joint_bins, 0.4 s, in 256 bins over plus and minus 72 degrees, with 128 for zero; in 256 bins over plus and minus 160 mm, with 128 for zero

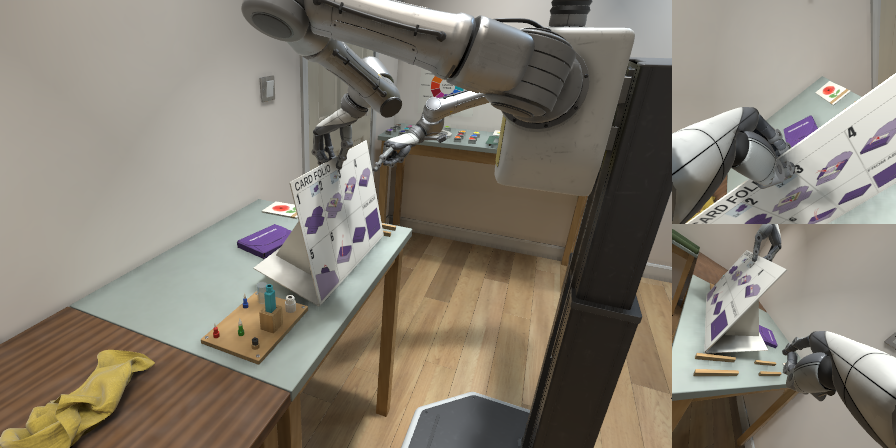R joints 2 84 -24 115 121 -24 -56, 503 -399 950, 22 26 -94, 60 72 34, 0, tips 27 86 102, 31 118 131, 5 43 70, -11 41 63. L joints 102 42 -106 135 51 -74 123, 516 6 1085, -6 0 -100, -100 4 6, 0, tips 17 -42 133, 25 -56 135, 6 -56 135, -11 -60 130. Torso joints 824. Base. Camera 61 962 1398, 39 -82 -41, -90 -43 1

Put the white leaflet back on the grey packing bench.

128 128 128 128 128 128 128 0 128 128 128 128 128 128 128 128 128 128 128 128 126 126 129 107 150 145 104 0 127 128 129 128 128 128 128 128 128 128 128 128 129 128 128 128
